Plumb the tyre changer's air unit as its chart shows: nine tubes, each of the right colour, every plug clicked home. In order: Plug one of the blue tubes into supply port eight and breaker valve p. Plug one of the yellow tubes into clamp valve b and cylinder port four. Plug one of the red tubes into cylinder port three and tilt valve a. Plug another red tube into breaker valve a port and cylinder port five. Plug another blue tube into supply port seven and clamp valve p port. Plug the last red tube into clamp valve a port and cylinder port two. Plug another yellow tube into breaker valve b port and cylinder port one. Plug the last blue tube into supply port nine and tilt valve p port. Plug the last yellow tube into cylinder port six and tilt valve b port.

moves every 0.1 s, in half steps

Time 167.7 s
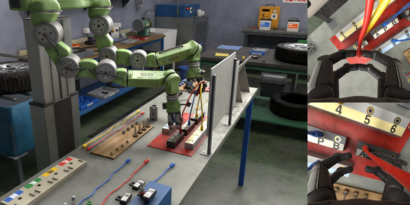C520 R528665623513599499489500401027t519479630i518522631m482522630r482478631e443592618 L559641679509598482410500456009t518513630i518488631m482495629r482505630e477595697

R451482565499472494500 Li498515491
R434484559501476494500 Li498515491
R427476549501480494500 Li498515491
R439454536502488492500 Li498515491
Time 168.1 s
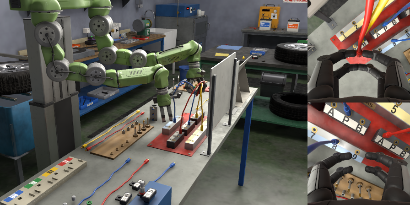C520 R517661636519598502507500400027t519479630i518522631m482522630r482478631e428598622 L559641679509598482410500456009t518513630i518488631m482495629r482505630e478595697

R458436521502498492500 Li498515491
R479450512 Li498515491
Li498515491
R498498500500500500500 Li498515491
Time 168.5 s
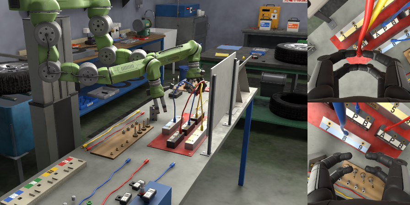C520 R511652640522597503508501400027t519479631i518522631m482522630r482478631e422597622 L559641679509598482410500456009t518513630i518488631m482495629r482505630e478595697

Li498515491
Li498515491
Li498515491
R496498499 Li498515491
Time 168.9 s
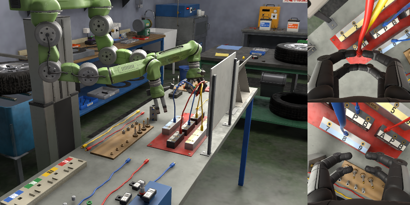C520 R511652639523597503508501400027t519479631i518522631m482522630r482478631e421598622 L559641679509598482410500456009t518513630i518488631m482495629r482505630e478595697

R498496500 L505500503496500499500i498515491
R498488500 L528502510491500496500i498515491
R498478498 L556508517485498493500i498515491
R495470497 L582512520478494489500t500490494i498517489m500514491r500486491
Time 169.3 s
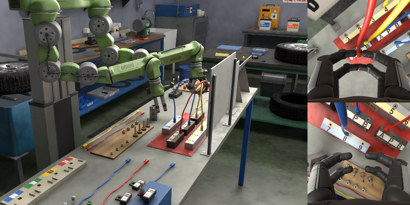C520 R511650639523597503508501400027t519479631i518522631m482522630r482478631e421597622 L564641680511597478410500456009t518513630i518488631m482495629r482505630e482594699

R491466494 L596516511474492486500t500488493i498520487m500517489r500484489
R486466489 L600518494477490485500t500486491i498522484m500519486r500481486
R480472481500502498500 L582520465484486488500t500484490i498525482m500521484r500479484
R474478478 L549522429495480493500t500482488i498527479m500524481r500476481
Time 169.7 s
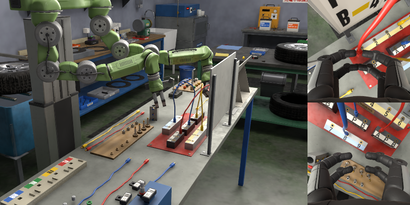C520 R509643637524597502508501400027t519479631i518522631m482522630r482478631e419595621 L586647679520590462414498449009t518513630i518488631m482495629r482505629e495587702

R469484475500502498500 L507522403503474497500t500481486i498529476m500526478r500474478
R467488472500502498500 L467520398504470499500i498529476e459548444
R467492474500502498500 L441520405504466501500i498529476
R468492478500500498500e477514491 L429520416504464501500t500483488i498527479m500523482r500477481
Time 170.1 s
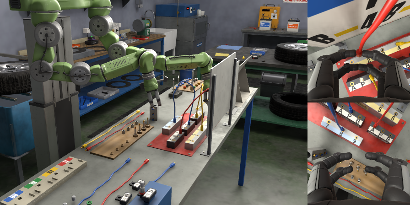C520 R503640632525597503506501400027t519479631i518522631m482522630r482478631e412596618 L583652659527591470426499432009t518513630i518488631m482495629r482505629e489595691

R467490482e479518491 L430520429502464500500t500481486i498529476m500526479r500474478
R467488482e481514494 L439524441502462500500i498529476
R469488483500500502500e483508494 L453524453500462500500i498529476
R469488481e483508494 L463526463500462500500i498529476
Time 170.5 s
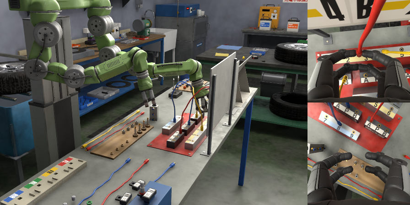C520 R497638628526597503507501400027t519479631i518522631m482522630r482478631e407599617 L571657647534592479448500415009t519513630i518488631m482495629r482505629e476603685

R469486483499498504500e485506495 L471524473498462500500i498529476
R466484486e485502495 L478524481498462498500i498529476
R470484489499498504500e491504496 L484520488499464496500i498529476e490506492
R475488490e497504497 L487516493501472496500i498529476e488504489
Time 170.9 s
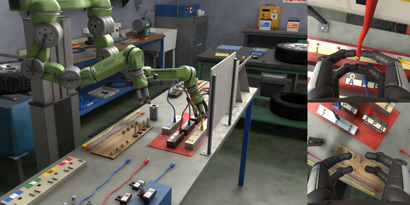C520 R490635625524597503508501400027t519479631i518522631m482522630r482478631e403601616 L566662643539591488473499404009t519513630i518488631m482495629r482505629e471606681

R483492494499500504500e500500498 L493508496501482496500t500484488i498526480m500522482r500478482e494504492
R490496498e502498498 L495506497500492498500t500487492i498521486m500517488r500482488e499504496
Re504498499 Lt500491494i498516490m500512492r500488492e500500498
Lt500491495i498516491
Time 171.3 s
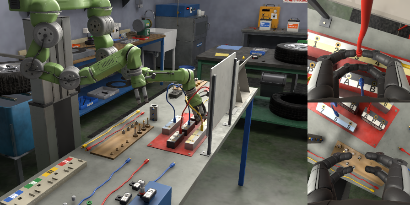C520 R488634624522597503508501400027t519479631i518522631m482522630r482478631e402601615 L566664642541591492481500402009t519513630i518488631m482495629r482505630e470607680

L498498502500500500500i498516491
L498498502i498515491
L508500500i498515490
L521504497500498500500i498515490
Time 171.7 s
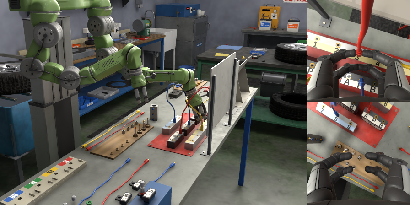C520 R488634624522597503508501400027t519479631i518522631m482522630r482478631e402601615 L566664642541591492481500402009t519513631i518488631m482495629r482505630e470606680

L521508497i498515490
L511514498t500490494i498516490m500513492r500487491
L500514500500500498500t500491494i498515490m500512492
L494512501i498515491r500488492
